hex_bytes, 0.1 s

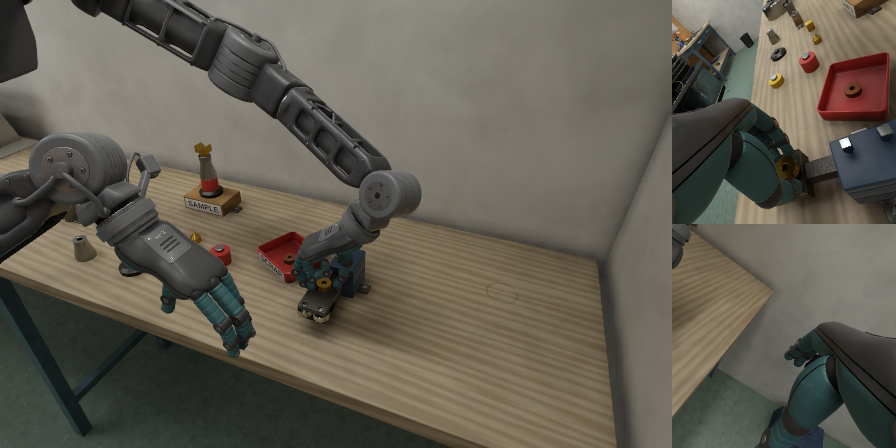R -164 397 383, 0 100 0, 92 0 -40, 96, tips 15 -12 123, 21 106 124, 4 106 125, -13 107 122. L -23 520 588, 0 100 0, 99 0 -14, 27, tips 17 -26 124, 24 -68 124, 6 -70 125, -11 -44 55. Base. Camera 597, 0 56 83, 100 1 0

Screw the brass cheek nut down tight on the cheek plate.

8008008008008008000008008008008008008008008008008008008008008008008008017C8B69800800800800800800800800800800800800800800800
